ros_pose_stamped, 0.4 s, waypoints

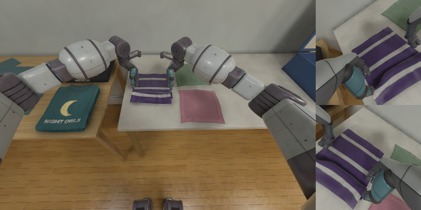R 744 -82 70, -53 3 -85, 85 7 -52, 36, tips 21 30 153, 30 86 155, 6 86 155. L 751 156 73, -52 -4 -85, -85 6 52, 36, tips 21 -30 153, 30 -86 154, 6 -86 154. Base. Head 0 54. Camera 192 0 624, 58 0 -81, 0 -100 0
right_pose: {position: {x: 0.7441, y: -0.0818, z: 0.0701}, orientation: {x: -0.659, y: -0.701, z: 0.175, w: 0.211}}
right_gripper: {position: 0.0360}
right_thumb: {thumb_x: 0.0215, thumb_y: 0.0295, thumb_z: 0.1535}
right_index: {index_x: 0.0302, index_y: 0.0859, index_z: 0.1547}
right_middle: {middle_x: 0.0059, middle_y: 0.0860, middle_z: 0.1546}
left_pose: {position: {x: 0.7511, y: 0.1557, z: 0.0730}, orientation: {x: 0.664, y: -0.698, z: -0.171, w: 0.209}}
left_gripper: {position: 0.0360}
left_thumb: {thumb_x: 0.0212, thumb_y: -0.0299, thumb_z: 0.1529}
left_index: {index_x: 0.0298, index_y: -0.0862, index_z: 0.1545}
left_middle: {middle_x: 0.0056, middle_y: -0.0864, middle_z: 0.1544}
base: {forward: 0.0000, left: 0.0000, turn_left: 0.000}
head: {pan: 0.001, tilt: 0.950}

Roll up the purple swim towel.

right_pose: {position: {x: 0.7428, y: -0.0808, z: 0.0734}, orientation: {x: -0.666, y: -0.711, z: 0.141, w: 0.178}}
right_gripper: {position: 0.0396}
right_thumb: {thumb_x: 0.0214, thumb_y: 0.0284, thumb_z: 0.1535}
right_index: {index_x: 0.0302, index_y: 0.0883, index_z: 0.1547}
right_middle: {middle_x: 0.0059, middle_y: 0.0884, middle_z: 0.1547}
left_pose: {position: {x: 0.7500, y: 0.1558, z: 0.0749}, orientation: {x: 0.672, y: -0.708, z: -0.137, w: 0.171}}
left_gripper: {position: 0.0412}
left_thumb: {thumb_x: 0.0211, thumb_y: -0.0269, thumb_z: 0.1529}
left_index: {index_x: 0.0299, index_y: -0.0891, index_z: 0.1545}
left_middle: {middle_x: 0.0056, middle_y: -0.0895, middle_z: 0.1544}
head: {pan: 0.001, tilt: 0.952}
